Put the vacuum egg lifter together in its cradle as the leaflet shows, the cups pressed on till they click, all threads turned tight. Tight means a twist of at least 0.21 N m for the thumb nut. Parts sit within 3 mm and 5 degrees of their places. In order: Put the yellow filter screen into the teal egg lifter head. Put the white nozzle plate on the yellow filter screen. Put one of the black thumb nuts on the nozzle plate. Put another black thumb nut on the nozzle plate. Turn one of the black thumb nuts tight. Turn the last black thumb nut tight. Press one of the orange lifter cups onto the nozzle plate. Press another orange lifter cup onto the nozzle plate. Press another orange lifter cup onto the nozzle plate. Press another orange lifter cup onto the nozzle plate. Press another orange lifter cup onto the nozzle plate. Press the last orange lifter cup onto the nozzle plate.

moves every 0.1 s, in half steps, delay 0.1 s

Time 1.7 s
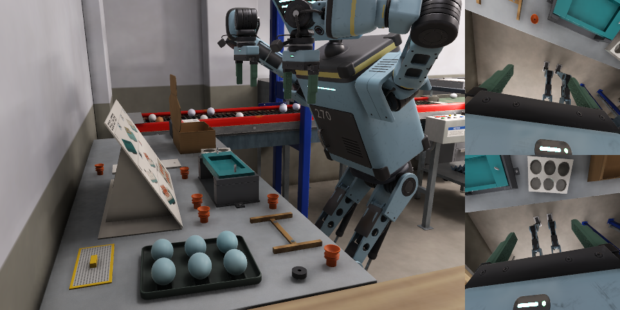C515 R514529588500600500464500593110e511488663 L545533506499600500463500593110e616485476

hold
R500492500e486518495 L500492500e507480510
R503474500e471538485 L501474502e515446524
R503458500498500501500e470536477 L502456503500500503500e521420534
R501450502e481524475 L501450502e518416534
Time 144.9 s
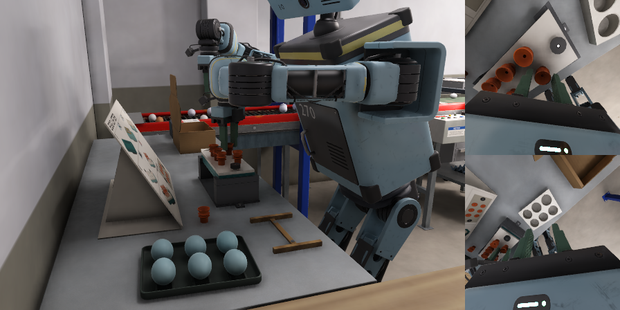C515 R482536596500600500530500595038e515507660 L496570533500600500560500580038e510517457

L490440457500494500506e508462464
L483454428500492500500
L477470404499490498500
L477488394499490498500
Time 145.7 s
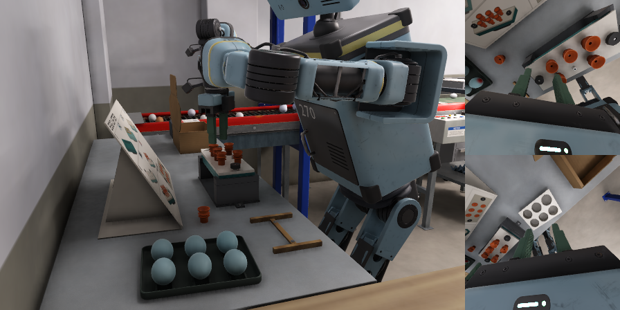C515 R482536596500600500530500595038e515507660 L488561496500600501549500587044e520513426

L478540401500488500500
L480548407499488498500
L480558410497490500500
L480564420498492501500
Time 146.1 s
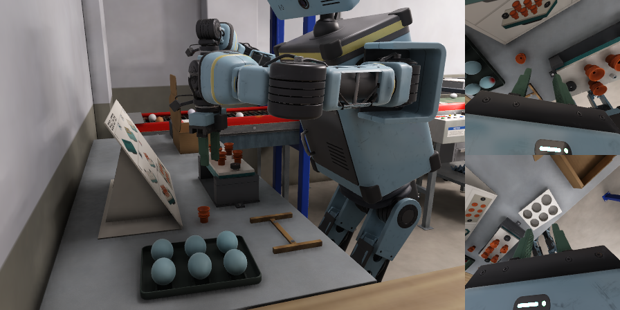C515 R482536596500600500530500595038e515507660 L483571475500600500542500591044e529519414

L485570434500492500500
L491562459500494500500e518524481
L495548481500496500500
L498528497
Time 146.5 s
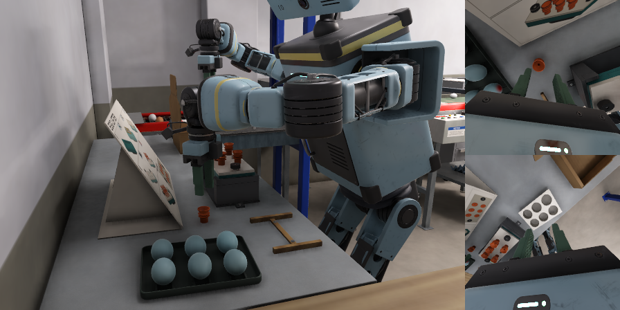C515 R482536596500600500530500595038e515508660 L481583466500600500538500593044e533524409

L500514500
hold
L500502500
hold
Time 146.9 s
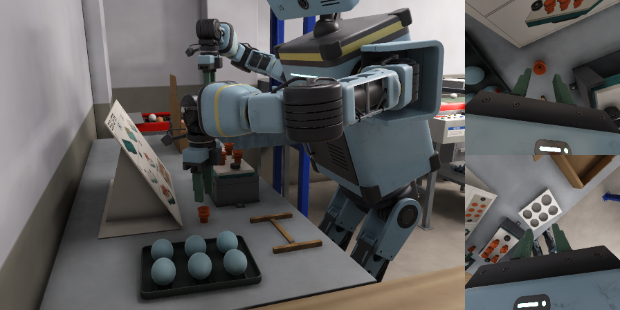C515 R482536596500600500530500595038e515508660 L481586465500600500537500593044e533525409

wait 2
L499516496
L497532492
L497540492
L496538495
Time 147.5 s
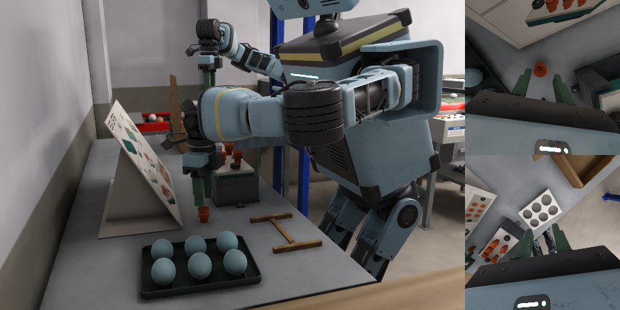C515 R482536596500600500530500595038e515508660 L481589465500600500537500593044e534527409

L499536498
L500530500
L500520500
L500510500
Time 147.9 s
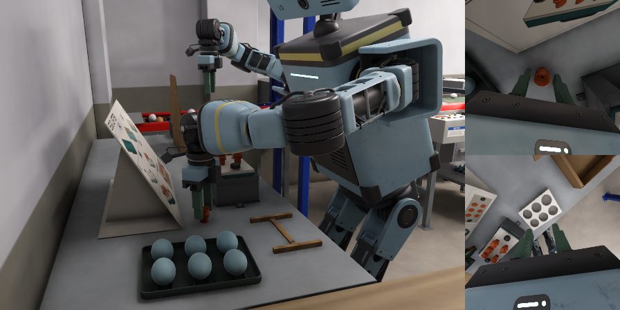C515 R482536596500600500530500595038e515508660 L480597464500600500538500593044e534532410

hold
hold
hold
L500500500501500502460
L500500500501500502460
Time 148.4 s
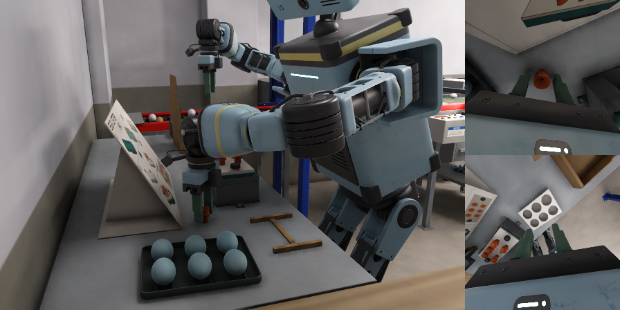C515 R482536596500600500530500595038e515508660 L480598464500600500538500593044e534532410

L500500500500500500460
L500500500500500500471
hold
hold
hold
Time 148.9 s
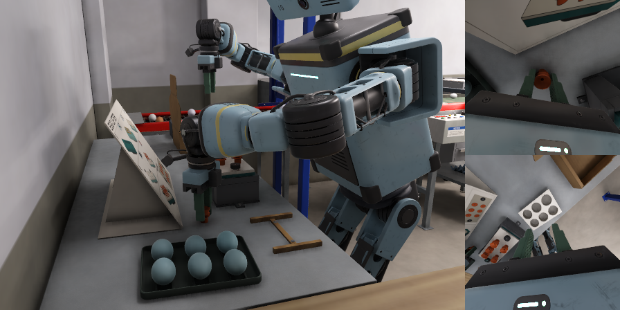C515 R482536596500600500530500595038e515508660 L480598464500600501538500593028e534532410

hold
L500476500
L501450502e498470497
L504432512e494460499
L508426524
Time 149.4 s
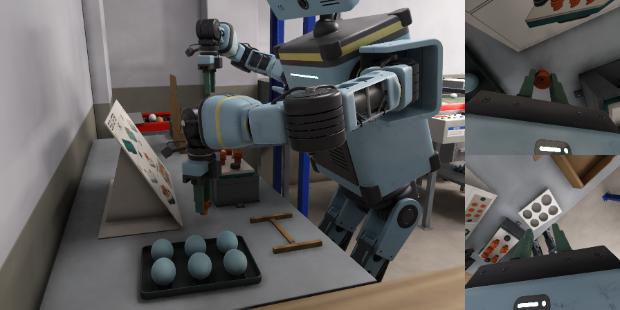C515 R482536596500600500530500595038e515508660 L480591464499600501537500593028e534529409

L514422542
L519422558
L523426570
L525432576
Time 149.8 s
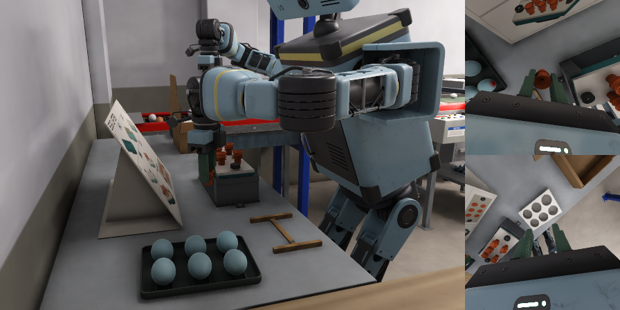C515 R482536596500600500530500595038e515508660 L484575474499600501537500593028e531521412

L527438582
L527446585e464462552
L528454587
L530460593500500500500
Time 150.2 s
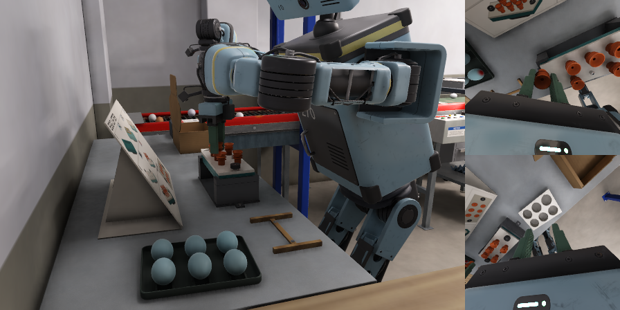C515 R482536596500600500530500595038e515508660 L490562492499600501538500593028e524514421

L531474594
L530484595
L529504591
L526522581
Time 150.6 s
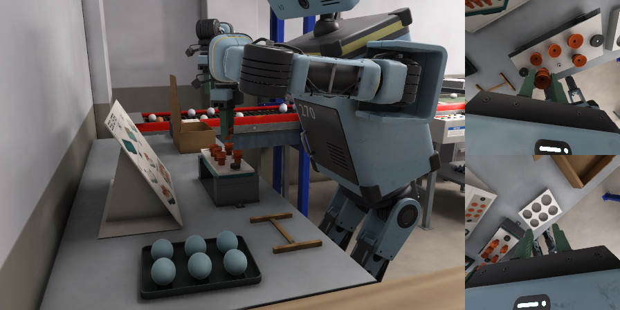C515 R482536596500600500530500595038e515507660 L497557515499600500538500593028e514510440

L517536552
L508538524
L501528504
L500514500e500500497
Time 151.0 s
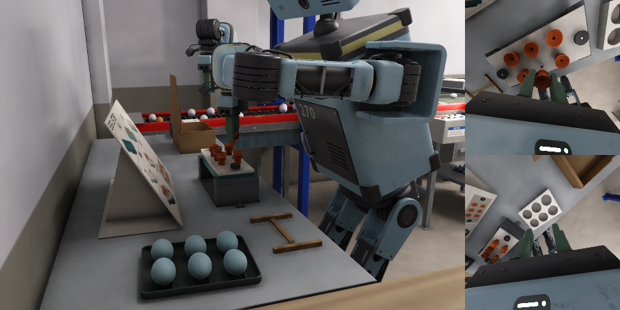C515 R482536596500600500530500595038e515507660 L499564523500600500538500593028e512513446

L500504500
hold
hold
hold
L500516497
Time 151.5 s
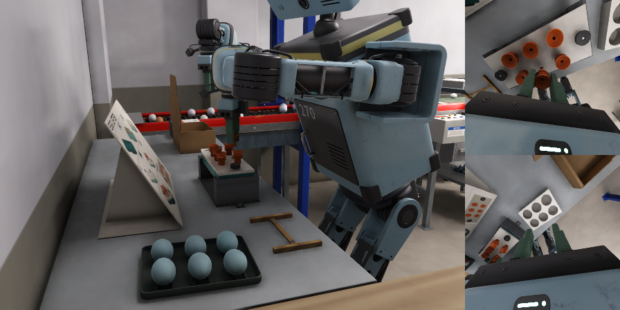C515 R482536596500600500530500595038e515508660 L499565523499600501538500593028e512513446

L500528497
L499530498
L499524498
L500522500
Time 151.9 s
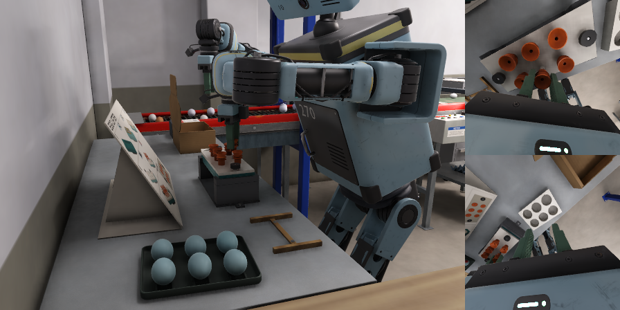C515 R482536596500600500530500595038e515508660 L499569522500600500538500593028e512515446

L500518500
L500518500
L500516500
L500510500
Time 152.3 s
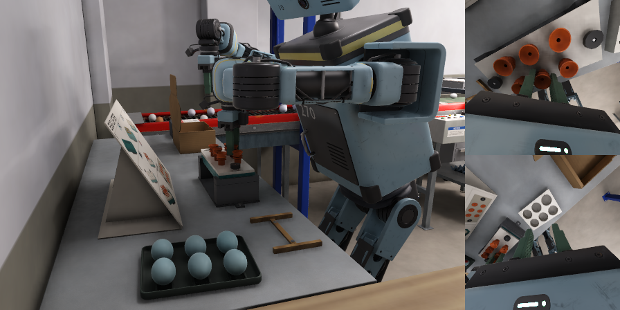C515 R482536596500600500530500595038e515508660 L499574522499600500538500593028e512518446

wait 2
L500514500
L499522498
L499530498
L499536498
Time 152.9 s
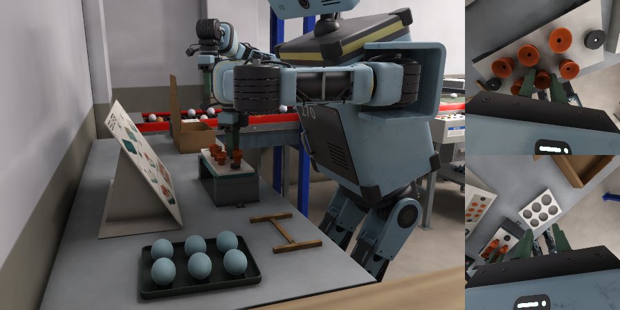C515 R482536596500600500530500595038e515507660 L499574522499600501538500593028e512519446

L499538498
L500536497
L500520497
L500504497499500498500
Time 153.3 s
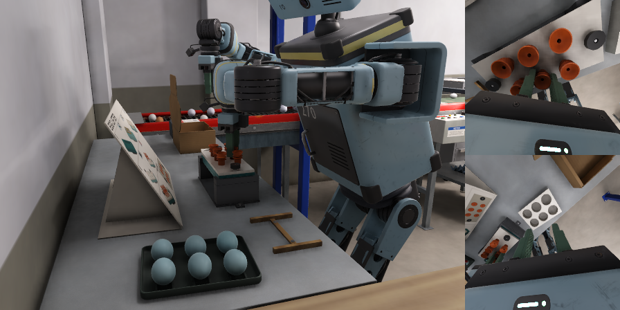C515 R482536596500600500530500595038e515507660 L499575522498600501537499593028e512519446

L500498497
L500496497
L500494497
hold
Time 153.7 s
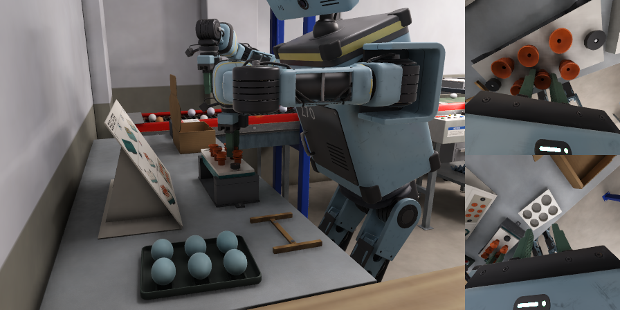C515 R482536596500600500530500595038e515508660 L499575522499600501537499593028e512519445

hold
L502494499500500500510
hold
hold
hold
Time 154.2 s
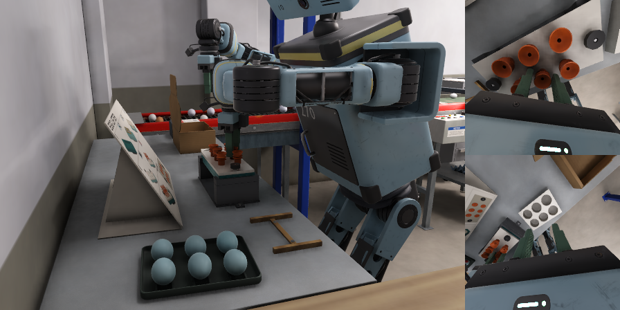C515 R482536596500600500530500595038e515507660 L499574522499600501537499593038e512519445

hold
hold
hold
L500476500
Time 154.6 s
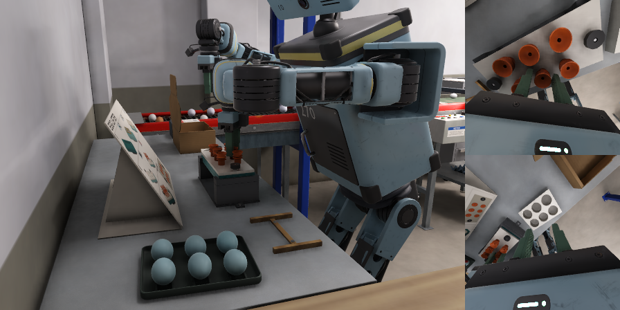C515 R482536596500600500530500595038e515507660 L499574522499600501537499593038e512518445

L499452498
L506436491e505456494
L515430481
L526424465
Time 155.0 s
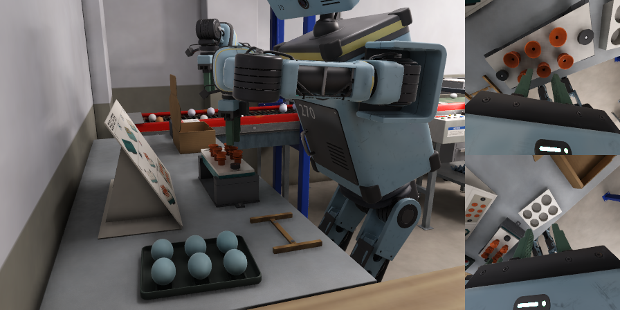C515 R482536596500600500530500595038e515507660 L500563521499600501538499593038e512513445

L537426452499500498500
L539428448
L537434452
L529454465
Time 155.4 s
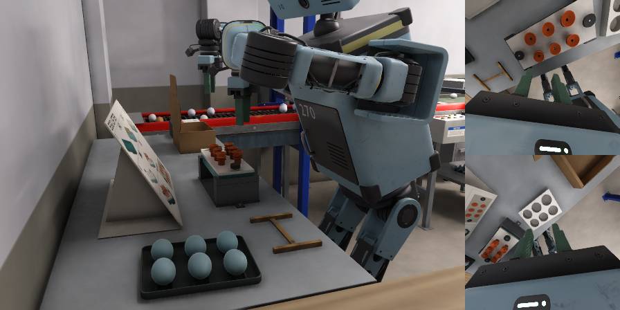C515 R482536596500600500530500595038e515507660 L509545510499600501538499593038e518503434

L517472480
L507486490
hold
hold
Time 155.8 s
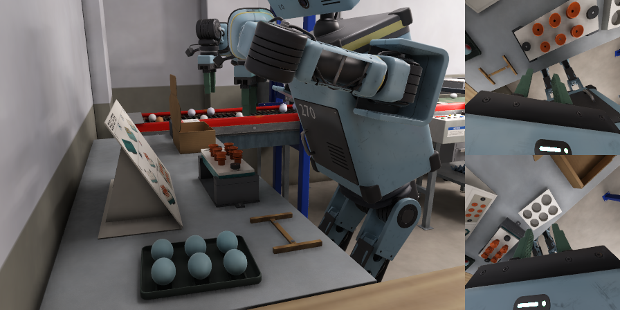C515 R482536596500600500530500595038e515507660 L511541507499600501538499593038e520501431

hold
hold
hold
hold
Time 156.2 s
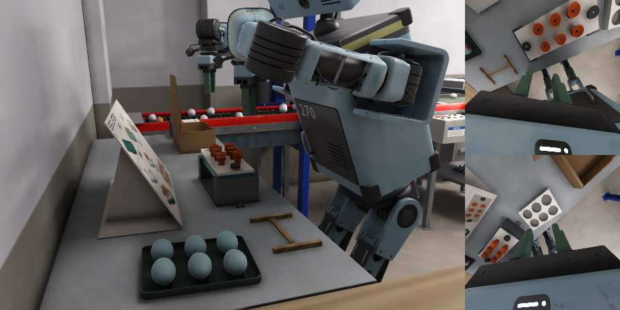C515 R482536596500600500530500595038e515507660 L511541507499600501538499593038e520501431

hold
hold
hold
hold
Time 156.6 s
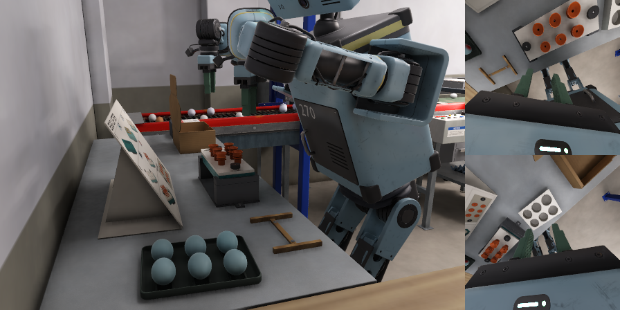C515 R482536596500600500530500595038e515507660 L511542507499600501538499593038e520501431

done
